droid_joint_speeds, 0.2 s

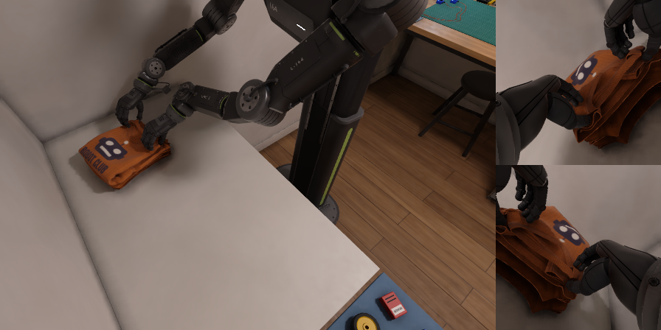R joints 8 36 -23 79 64 -22 -32, 543 -274 65, 31 13 -94, 86 37 34, 28, tips 12 19 104, 18 59 105, 3 59 105, -10 60 102, -23 61 92. L joints 40 -13 -91 52 -18 -68 100, 506 -144 66, 34 1 -94, -94 -5 -34, 27, tips 13 -19 105, 18 -58 105, 3 -59 106, -11 -60 102, -23 -61 92. Torso joints 860. Base. Camera 529 539 738, -29 -54 -79, -88 48 -1

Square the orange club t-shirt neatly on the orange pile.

[0.00, 0.00, 0.00, 0.00, 0.00, 0.00, 0.00, 0.74, -0.001, 0.020, 0.000, 0.000, -0.024, -0.001, 0.000, -0.025, 0.000, 0.000, -0.026, 0.000, 0.000, -0.024, 0.000, 0.00, 0.00, 0.00, 0.00, 0.00, 0.00, 0.00, 0.77, 0.003, -0.031, -0.005, 0.000, 0.021, 0.000, 0.000, 0.030, 0.004, 0.000, 0.026, 0.000, 0.000, 0.024, 0.000, 0.000, 0.000, 0.000, 0.00]
